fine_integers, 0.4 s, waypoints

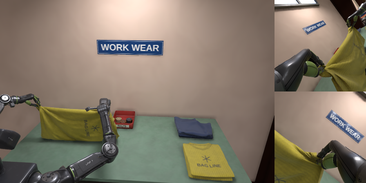R 723 -304 320, 61 11 -79, 78 13 62, 0, tips 14 36 125, 21 50 126, 5 52 126, -13 48 122, -27 49 109. L 724 200 326, 42 -44 -79, -54 58 -61, 0, tips 15 -39 125, 22 -53 127, 1 -50 126, -12 -48 122, -27 -49 110. Base. Camera -593 -649 994, 92 6 -37, 7 -100 0
72309,-30367,32048,16981,20106,6951,0,1444,3600,12535,2087,5029,12561,540,5165,12615,-1279,4765,12191,-2716,4870,10900,72386,20018,32566,-10139,25732,-8655,0,1487,-3873,12478,2159,-5348,12656,149,-4986,12578,-1245,-4765,12175,-2747,-4872,10972,0,0,0

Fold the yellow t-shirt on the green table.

69922,-30316,29596,17131,20505,6569,0,1862,7181,10866,1937,3084,11645,508,4104,12032,-1271,4785,12174,-2718,4865,10899,69936,20089,29926,-9368,26514,-8201,0,1953,-7149,10861,1957,-3295,11706,449,-3989,12023,-1217,-4744,12112,-2745,-4946,10964,-19,0,0
